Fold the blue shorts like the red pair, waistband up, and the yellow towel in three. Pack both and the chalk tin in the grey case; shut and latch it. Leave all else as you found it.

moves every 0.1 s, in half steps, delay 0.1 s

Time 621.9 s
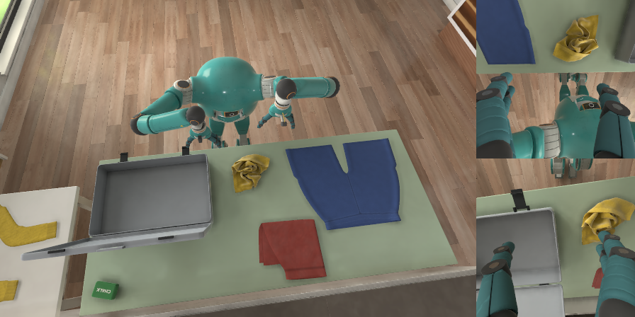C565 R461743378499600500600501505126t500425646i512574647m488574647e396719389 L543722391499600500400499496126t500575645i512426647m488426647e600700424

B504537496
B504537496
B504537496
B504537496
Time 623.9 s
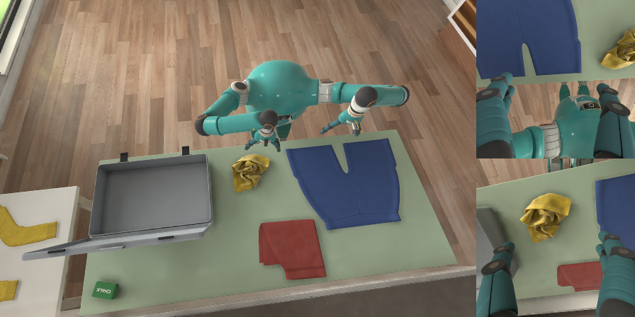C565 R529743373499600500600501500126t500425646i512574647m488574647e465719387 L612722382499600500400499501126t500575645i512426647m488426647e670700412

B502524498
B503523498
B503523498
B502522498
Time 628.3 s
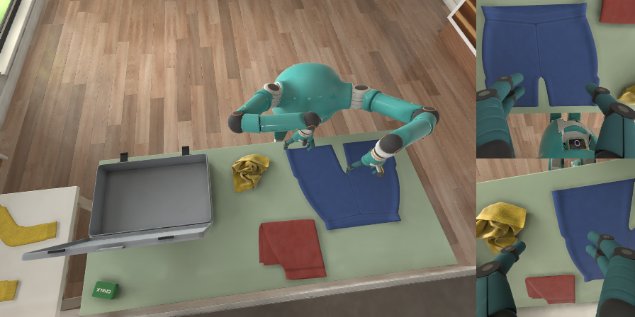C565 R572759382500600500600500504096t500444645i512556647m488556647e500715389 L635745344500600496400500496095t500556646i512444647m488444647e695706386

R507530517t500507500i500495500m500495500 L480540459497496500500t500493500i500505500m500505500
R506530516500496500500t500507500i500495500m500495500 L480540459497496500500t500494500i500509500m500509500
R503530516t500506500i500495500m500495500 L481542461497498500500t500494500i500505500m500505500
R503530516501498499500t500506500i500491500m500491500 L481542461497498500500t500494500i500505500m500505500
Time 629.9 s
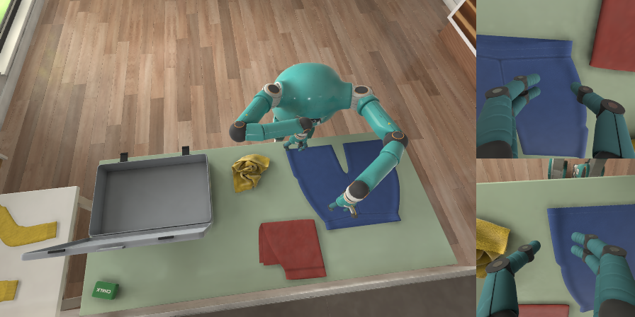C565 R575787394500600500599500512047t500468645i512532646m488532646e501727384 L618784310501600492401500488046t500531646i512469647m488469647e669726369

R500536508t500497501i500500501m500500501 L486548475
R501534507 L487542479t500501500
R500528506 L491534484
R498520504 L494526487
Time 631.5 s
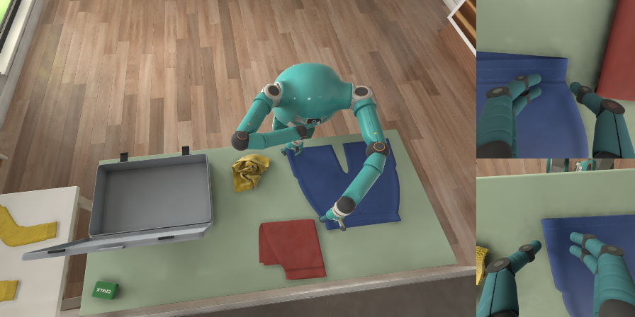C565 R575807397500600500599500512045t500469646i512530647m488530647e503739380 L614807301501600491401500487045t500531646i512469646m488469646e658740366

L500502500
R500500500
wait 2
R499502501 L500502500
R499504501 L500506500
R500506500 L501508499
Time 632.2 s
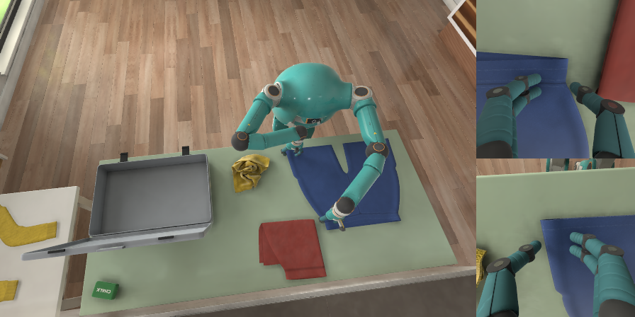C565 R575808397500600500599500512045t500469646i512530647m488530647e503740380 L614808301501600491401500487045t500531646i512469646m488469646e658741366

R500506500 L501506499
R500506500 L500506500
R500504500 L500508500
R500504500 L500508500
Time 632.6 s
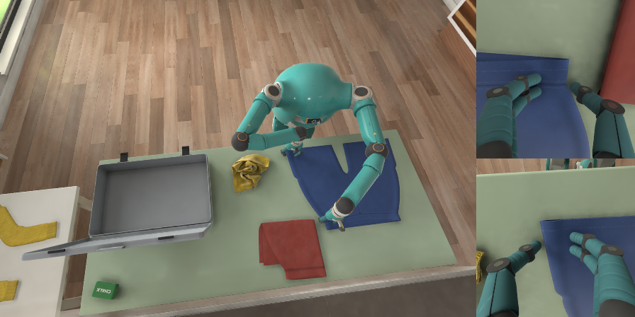C565 R575809397501600500599500512044t500469646i512530647m488530647e503741380 L614809301501600491401500487045t500531646i512470646m488470646e658742366

R500506500 L499508499
Ri500501500m500501500
R499504499500500503500 L500508500
Ri500502500m500502500 Lm500500501
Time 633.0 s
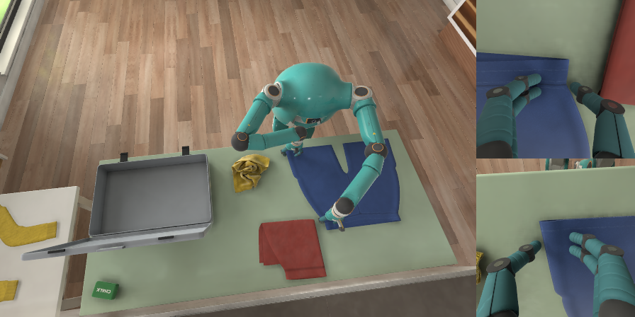C565 R575809397501600500599499512044t500469646i512530647m488530647e503741380 L614809301502600491401501487045t500531646i512470646m488469646e657742366

R500506500
hold
Ri500502500m500502500
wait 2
R500504500501500499500t500502499i500500501m500499500 L501508499500500500500t500498500i500501500m500501501
R501504499502500496500t500507499i500496500m500496500 L501508499500500497500t500493499i500505500m500504500
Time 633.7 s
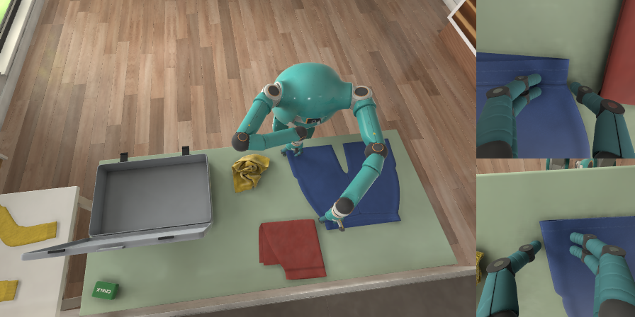C565 R575809397500600500599500512044t500469646i512530646m488530646e504741379 L614809301502600491401501487045t500531646i512470646m488470646e657742366

R503504500502500496500t500504500i500496501m500496501 L503508500500500494500t500499500i500501500m500501500
R503504500500500494500t500507499i500495500m500495500 L503506500502500493500t500491498i500507499m500507499
Rt500514496i500489498m500489498 L504506499t500481494i500515496m500515496
R503504500t500524492i500482495m500482495 L506508500t500471488i500522493m500523493
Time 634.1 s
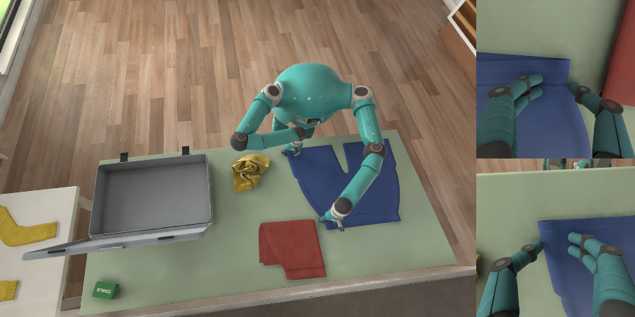C565 R576809397504600500599496512037t500473645i512527646m488527646e501742380 L614809301505599491401504487039t500528645i512472646m488472646e655742366

R506504500t500525489i500479493m500480493 L506506500t500475490i500520494m500521494
Rt500516493i500484495m500485495 L504504499t500487496m500514497
R503502500t500506499i500492499m500492499 L504502499t500497502i500506500m500506500
R503504500t500500503i500497501m500498501 L504504499t500502504i500501502m500502502
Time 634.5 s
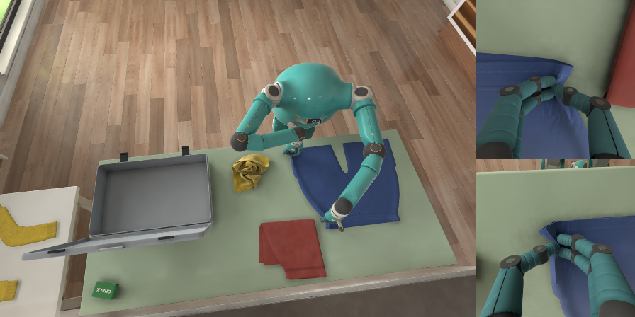C565 R577810397505600500599495512000t500495637i512510642m488510641e502743380 L615810301506599492401505487000t500503637i512492641m488491641e656742366

R504504499i500498501m500498501 L504506499t500503503i500500502m500501501
R504506499t500499503m500499501 L506508500t500504504i500498502m500500502
R504506502m500498500 L506508500t500504503m500499502
R504506502m500498501 L506508500t500504503i500498502m500497502
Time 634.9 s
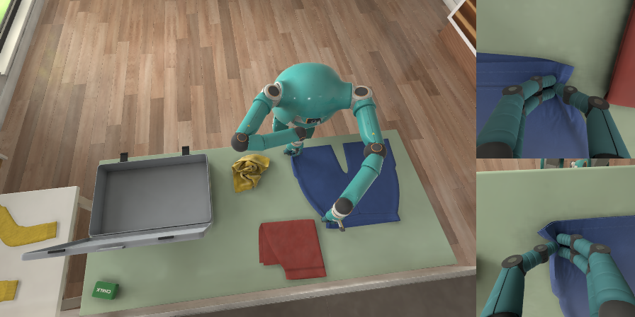C565 R578810397505600500599495512000t500495640i512510643m488510643e503743379 L616810301506599492401505487000t500506641i512492643m488492643e657742366

R504506502t500504499i500494499m500494499 L507510499t500500501i500501501m500500501
R504504499501500499500t500505499 L507508499i500502500
R506506500t500512495i500488496m500489496 L507508499t500494498i500506498m500505499
R506506500t500514493i500487495m500488495 L507510499t500490495i500509496m500508497
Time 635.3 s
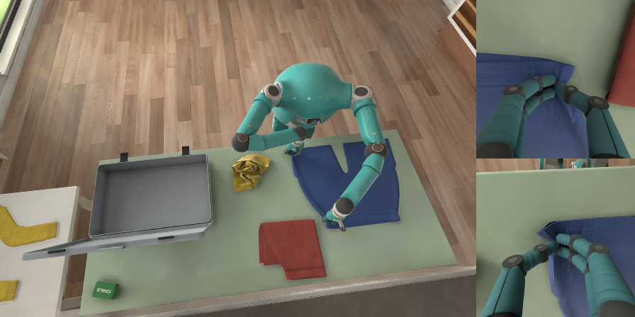C565 R578810397505600500599495512000t500494641i512509644m488509644e504743379 L617810301506599491401505487000t500507642i512492645m488492644e658742366

R506504500t500517491i500485493m500485493 L508508500t500483491i500514494m500513494
Rt500518490i500484493m500484493 L508508500t500482490i500514493m500514493
R503504500 L507508499m500514494
R503504500i500483492 Li500512494m500514493
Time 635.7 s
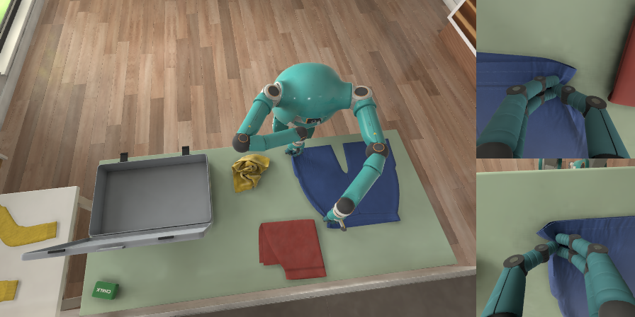C565 R579810397505600501599495512000t500495641i512508644m488508644e504743379 L618810302506599492401505487000t500502640i512498643m488495643e659742366

Rt500519489m500484492 Lt500485491m500513494
Lt500488493i500512494
hold
L499506499
L499508499t500488492m500511495
R500506500 Li500513494
hold
Lt500487492
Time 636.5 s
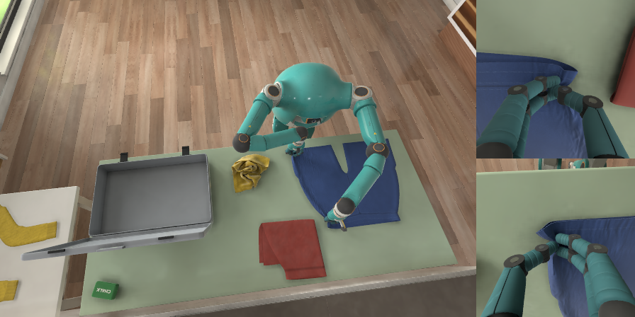C565 R579809397505600500599495512000t500495641i512508645m488508644e505743379 L618810301506599492401505487000t500497639i512499643m488500642e659742366

hold
Lm500511495
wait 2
L500506500i500513493m500512494
L500504500
L499502499t500486491
L499500499501500501500
L499496499
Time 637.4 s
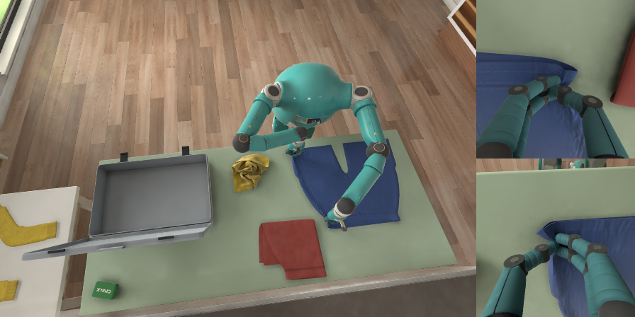C565 R579809397505600501599495512000t500495641i512508645m488508644e505743379 L618810301506599492401505487000t500497639i512499643m488501642e659742366

L501494499503500500500t500488493i500512494m500509495
L501492499t500498499i500504499m500502499
L500494500501500501500t500510504i500494502m500492503
L500494500t500514505i500491503m500489504
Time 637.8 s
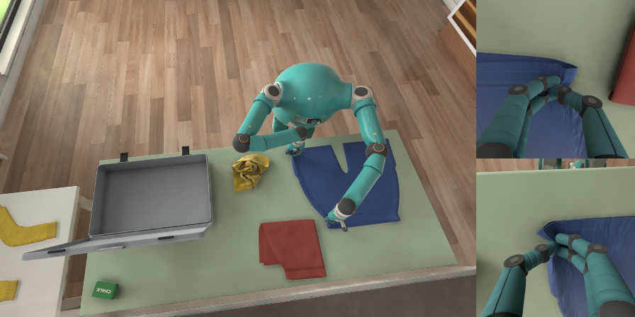C565 R579809397505600501599495512000t500495641i512508645m488508644e505743379 L618809301506600493401505487000t500498640i512499643m488500642e658741366

L500494500503500503500i500491503m500489504
L500492500t500513505
L501494499504500502500t500510504i500495501m500492502
L501492499i500497500
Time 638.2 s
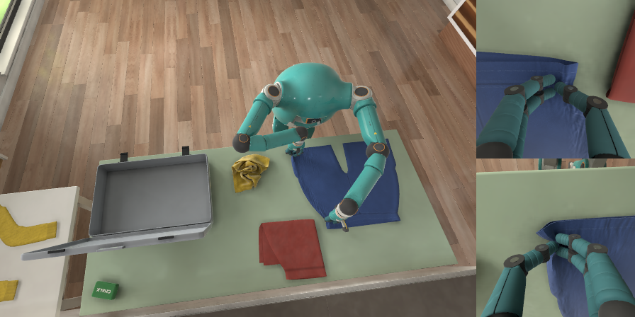C565 R579809397505600501599495512000t500495641i512508645m488508644e505743379 L618807302504600495401503487002t500509644i512490646m488491646e659741366

L501494499503502503500t500509501i500492500m500492500
L504494499503500503500t500511500i500489500m500489500
L507498499504500502500t500507500i500493500m500493500
L506500498504500502500t500511500i500488500m500488500
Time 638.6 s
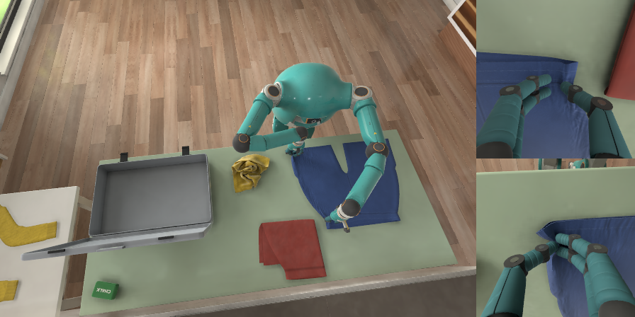C565 R579809397505600501599495512000t500495641i512508645m488508644e505743379 L619806301502600497401502488018t500518646i512483647m488483647e658741366

L506500498503500503500t500505500i500494500m500494500
L507500499t500512500i500487500m500487500
L506500500503500500500t500505500i500495500m500495500
L504500499t500510500i500490500m500490500
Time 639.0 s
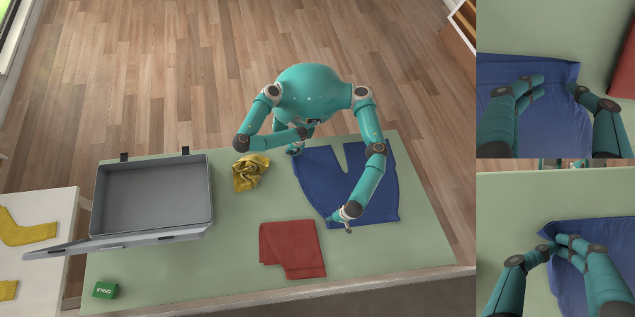C565 R579809397505600501599495512000t500495641i512508645m488508644e505743379 L620805301501600499401500488037t500528646i512473647m488473647e658741366

Lt500507500m500493500
hold
hold
hold
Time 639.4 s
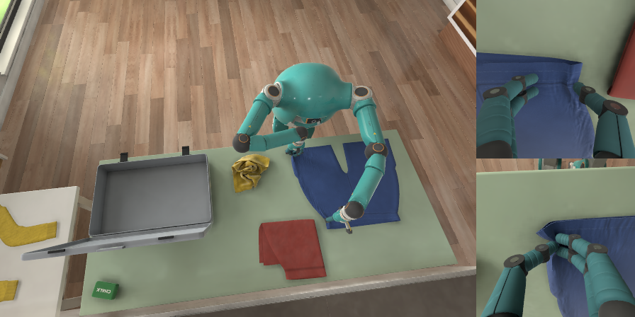C565 R579809397505600501599495512000t500495641i512508645m488508644e505743379 L621805301501600500401501488056t500537646i512464647m488464647e657742366

hold
L501502501t500499500m500501500
L503504500
L503508497t500495499i500503499m500503499
L501508499t500497500i500503500m500503500
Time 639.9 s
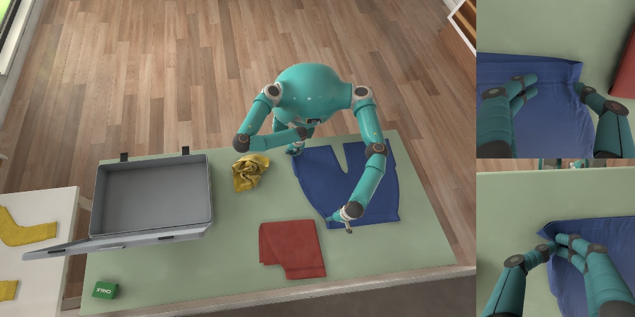C565 R579809397505600501599495512000t500495641i512508645m488508644e505743379 L621806301501600500401501488057t500537646i512464647m488464647e658742366

L501508499t500495499i500504500m500504500
L504508499t500489498i500508499m500509499
L503508500t500498500i500501500m500502500
L501506499500500497500t500493499i500506499m500506499
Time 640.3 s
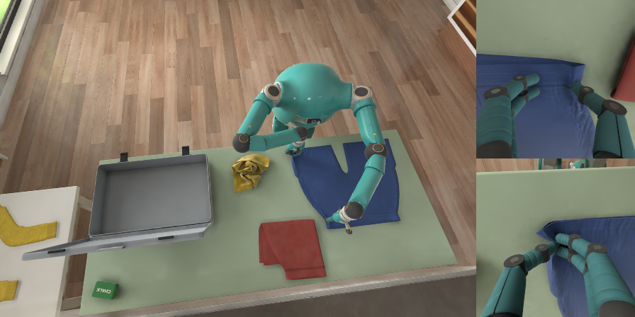C565 R579809397505600501599495512000t500495641i512508645m488508644e505743379 L621808301501600500401501488046t500531645i512468646m488468646e658743366

Lt500504501i500498501m500498501
L500500500500500500500i500499501
Lt500505501
hold
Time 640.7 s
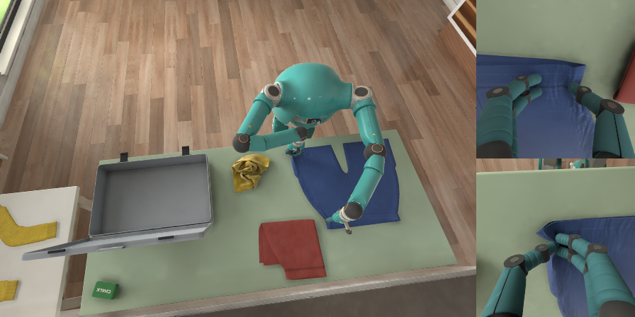C565 R579809397505600501599495512000t500495641i512508645m488508644e505743379 L622808301502600500401502488043t500530645i512470646m488470647e658743366

hold
hold
L500504500
L500508500
L500508500
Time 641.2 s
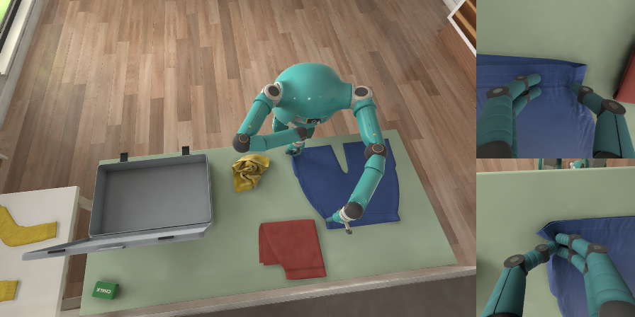C565 R579809397505600501599495512000t500495641i512508645m488508644e505743379 L622808301501600500401501488046t500532645i512469647m488469647e658743366

L499508499
L500510500
hold
hold
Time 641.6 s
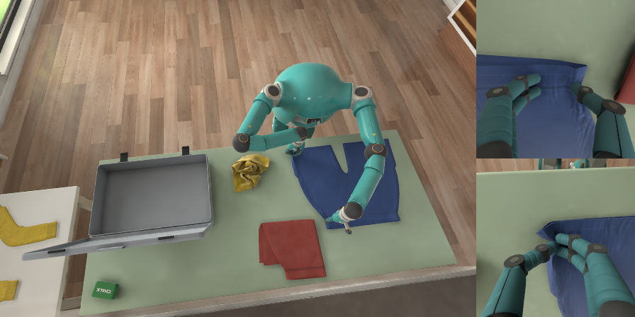C565 R579809397505600500599495512000t500495641i512508645m488508644e505743379 L622809301501600500401501488046t500532645i512469647m488469647e658744366

hold
L501510499
hold
Lt500502501
hold
Li500500499m500499499
hold
Lt500500501i500501500m500501500
Lt500495500i500504500m500504500
Lt500490498i500508499m500508499
L503508500t500486496i500511498m500511498
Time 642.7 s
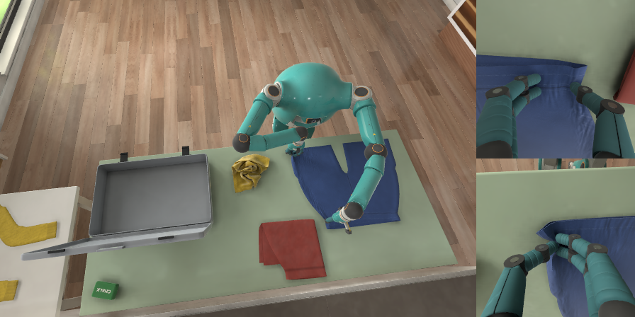C565 R579809397505600500599495512000t500495641i512508645m488508644e505743379 L621809301500600500401500488043t500531645i512470646m488470646e658744366

L503508500t500487496i500511498m500511498
L503508500t500492498
Lt500498501i500504500m500504500
L501506499t500501502m500501501
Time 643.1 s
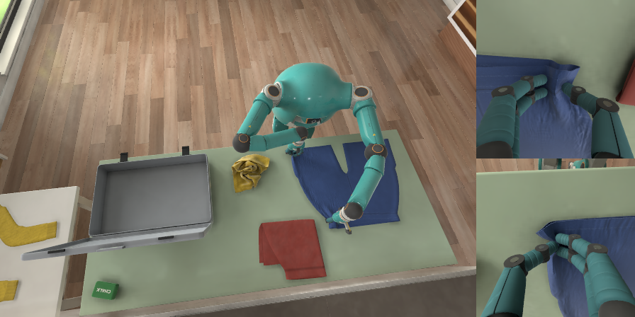C565 R579809397505600501599495512000t500495641i512508645m488508644e505743379 L622810301501600500401501488021t500518642i512479645m488480645e658744366

L500508500t500503502i500500501m500500501
hold
Lt500503502i500500501
L501510499t500504502i500499501m500498501
Lt500506502i500497501m500496501
Lt500508502i500495501m500495501
Lt500508502m500495501
Lt500509502i500495501m500495501
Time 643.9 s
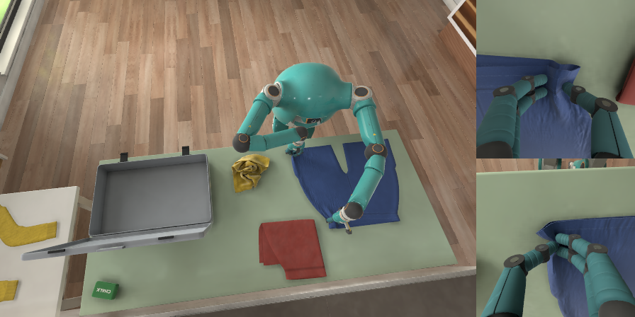C565 R579809397505600500599495512000t500495641i512508645m488508644e505743379 L622809301501600500401501488024t500520644i512479646m488479646e658744366

L501510499t500506502i500498501m500498501
Lt500504502i500498501
Lt500498500i500502500m500502500
L503510500t500494499i500505499m500505499
Lt500490497i500509498m500509498
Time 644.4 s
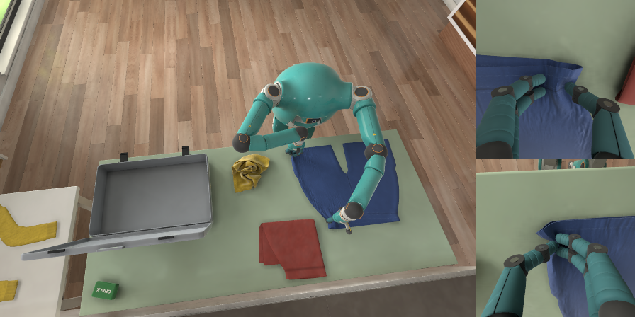C565 R579809397505600500599495512000t500495641i512508645m488508644e505743379 L622809301501600500401501488029t500522644i512476646m488477646e658744366

L503508500t500484494i500514496m500513496
Lt500483494i500514496m500514496
L501508499i500512496m500512496
L501506499t500494499i500506499m500507499
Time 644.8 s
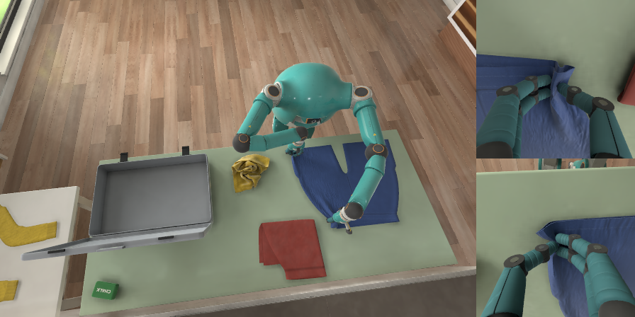C565 R579809397505600501599495512000t500495641i512508645m488508644e505743379 L623810301501600500401501488005t500509640i512487643m488487643e659744366

L501506499t500499501i500503500m500503500
L501508499t500501502i500501501m500501501
Lt500502502i500500501m500500501
Lt500503502i500499501m500499501
Lt500504502i500498501m500498501
Lt500506503i500498502m500497502
Lt500502502m500498502
L503510500t500498500i500501500m500502500
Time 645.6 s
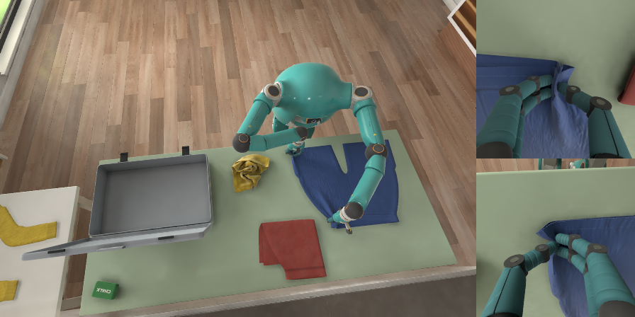C565 R579809397505600500599495512000t500495641i512508645m488508644e505743379 L623810301501600500401501488006t500511643i512488645m488488645e659744366

Lt500494498i500504499m500505499
L504510499t500492497i500505498m500506498
Lt500489496i500508498m500508497
Lt500487494i500510497m500510496
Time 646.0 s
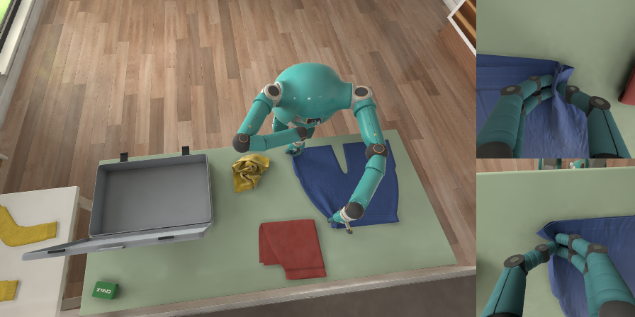C565 R579809397505600500599495512000t500495641i512508645m488508644e505743379 L623810301501600500401501488003t500509643i512489644m488489645e659744366

Lt500480489i500515493m500516493
L504510499t500480489i500516493m500517493
Lt500479488i500517492m500517492
L504508499m500517492
hold
L503510500
hold
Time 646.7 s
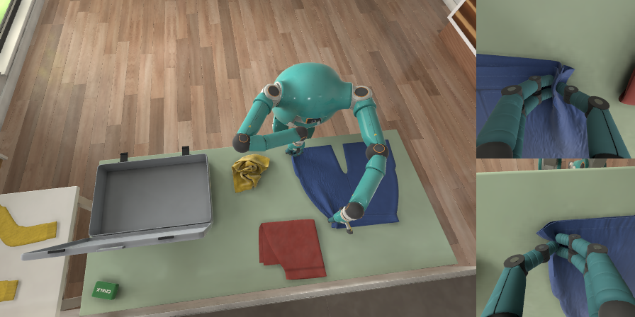C565 R579809397505600500599495512000t500495641i512508645m488508644e505743379 L623810301501600500401501488001t500508643i512490644m488490645e660744366

hold
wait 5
R503498500 L504506499
R506488500 L504502499
R508478500501500501500 L504498499
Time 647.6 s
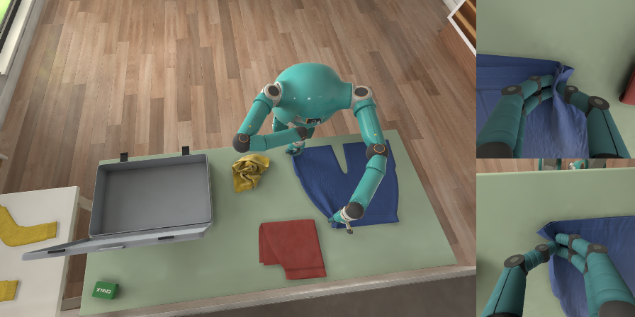C565 R580809397505600501599495512000t500495642i512508645m488508644e505743379 L623810301501600500401501488001t500508643i512490644m488490645e660744366

R508468500503500500500 L504494502497500500500
R511462501 L504488502m500517492
R514460501503500500500 L503484500
R515460502 L503486500499500501500
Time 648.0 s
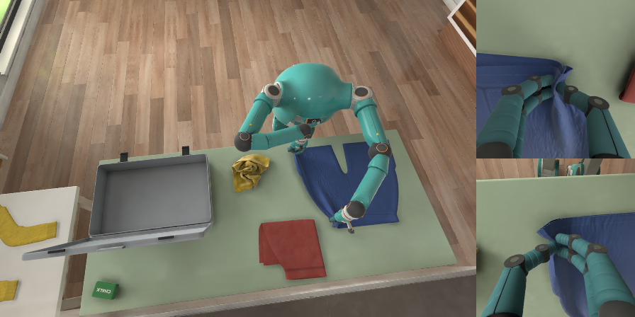C565 R582802397505600502599495512000t500495642i512508645m488508644e506739378 L624808301502600499401501488001t500508643i512490644m488490645e662742366

R517460501503500500500 L503486500
R520460501503500500500 L504486499497500500500
R520460501503500500500 L503486500497500500500
R520462501503500500500 L504486502497500500500
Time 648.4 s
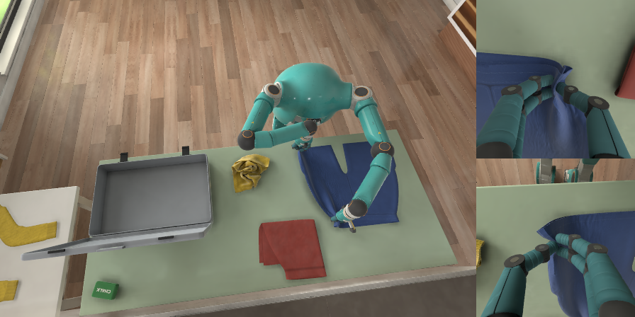C565 R586793398505600504599495512000t500495642i512508645m488508644e510734377 L625805301501600497401501488001t500508643i512490644m488490645e664740366

R521462503503500500500 L503486500
R524464503503500500500 L504488499499500501500
R527466503503500500500e527472497 L506488500497500503500
R527468503503500500500e527476497 L506488500496500501500
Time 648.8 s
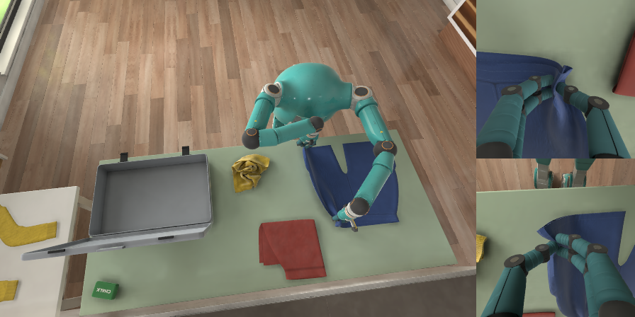C565 R591785398504600506599495512000t500495642i512508645m488508644e515729376 L626802301501600495401500488001t500508643i512490644m488490645e666738366

R530468503503498500500e529480496 L504490502496500501500
R530468503503500500500 L504490502
R531470502503500500500 L506490500497500503500
R532472503503500500500 L506490500
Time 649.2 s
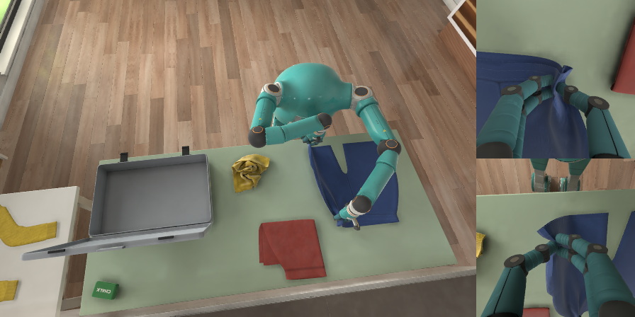C565 R597778399504600508599495512000t500495642i512508645m488508644e522724376 L627799302500600493401499488001t500508643i512490644m488490645e669736367

R534474505504500499500 L506492500496500501500
R535474503503500500500 L503492500
R535476503503500500500 L506492500497500500500
R535476503503500500500 L506492500497500503500
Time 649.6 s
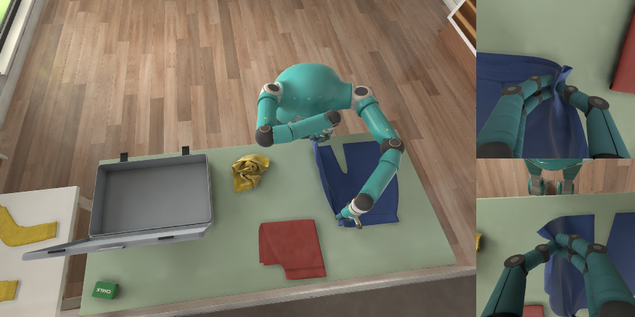C565 R604772400504599511599495512000t500495642i512508645m488508644e530721375 L628797302499600490401498488001t500508643i512490644m488490645e672735368

R537478502503500500500 L506492500497500503500
R538480504503500500500 L506494500
R538480504503500500500 L504494499496500501500
R535482503 L503494500
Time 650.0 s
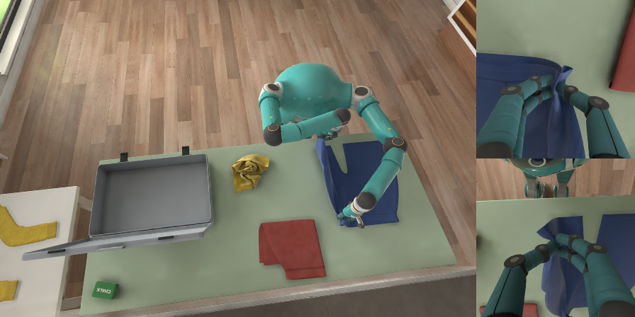C565 R613767401503599513599495512000t500495642i512508645m488508644e538719375 L629796302498599488401496488001t500508643i512490644m488490645e675734368

R532486503501500499500 L504496502499500501500
R527490503 L506498500499500501500
R520494501 L504498499
R510496502501500501500
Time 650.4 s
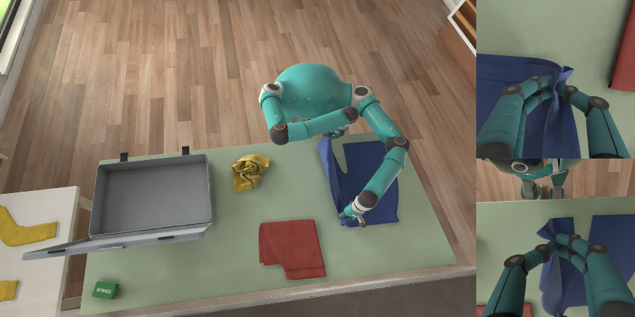C565 R619764401504599514599495513000t500495642i512508645m488508644e545717375 L630795302497599486401495488001t500508643i512490644m488490645e677733369

hold
hold
hold
hold
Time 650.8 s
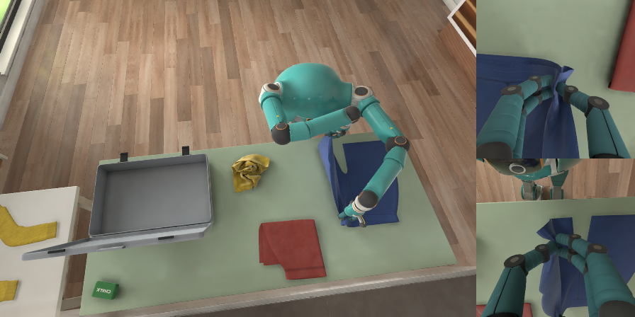C565 R620764401503599515599495512000t500495642i512508645m488508644e547717375 L630795302497599486401495488001t500508643i512490644m488490645e678733369

hold
hold
hold
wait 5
B500502500
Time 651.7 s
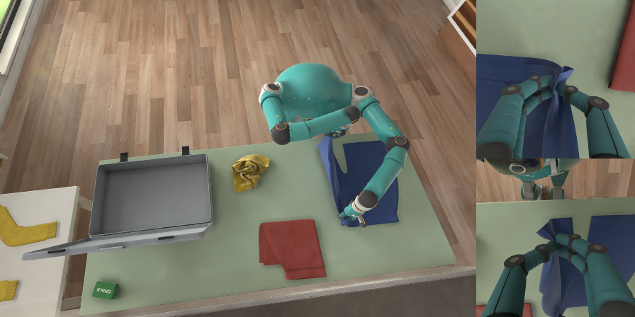C565 R620764401503599515599495512000t500495642i512508645m488508644e547717375 L630795302497599486401495488001t500508643i512490644m488490645e678733369

B499506500
B498511500
B497517500
B497522500
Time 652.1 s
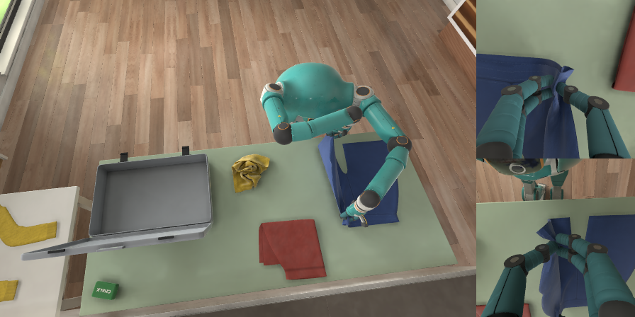C565 R623764402503599515599495512000t500495642i512508645m488508644e549717376 L633795302497599486401495488001t500508643i512490644m488490645e680733369

B496525500
B495529500
B495532500
B495534500
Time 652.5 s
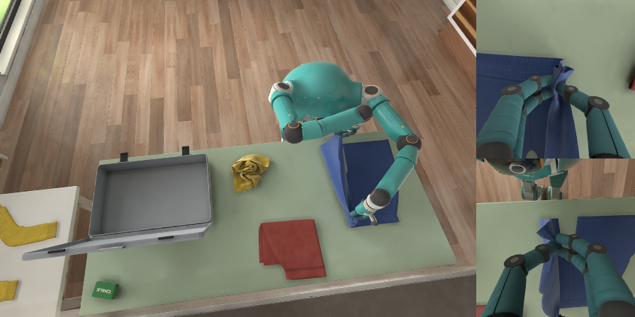C565 R635764403503599515599495512000t500495642i512508645m488508644e560717377 L645795304497599486401495488001t500508643i512490644m488490645e691733371

B495535500
B495536500
B494536500
B494535500
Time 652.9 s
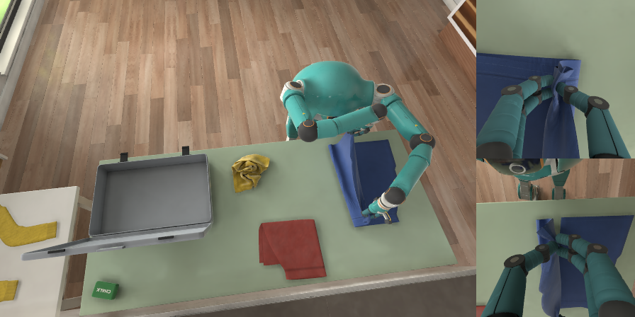C565 R651764405503599515599495512000t500495642i512508645m488508644e575717379 L661795305497599486401495488001t500508643i512490644m488490645e706733372

B494534500
R500500500 B495532501
B496529501
B496526500
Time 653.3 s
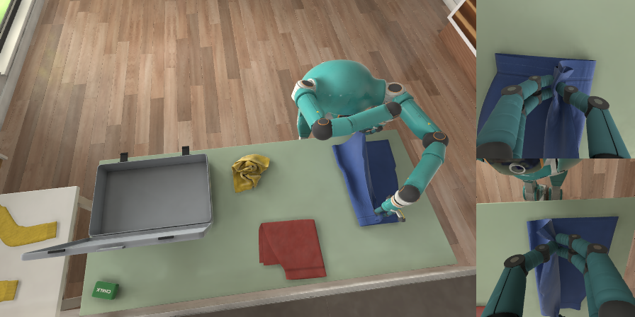C565 R666764407503599515599495513000t500495642i512508645m488508644e591717381 L676795307497599486401495488001t500508643i512490644m488490645e722733375

B497521500
B497517500
B498512500
B499507500
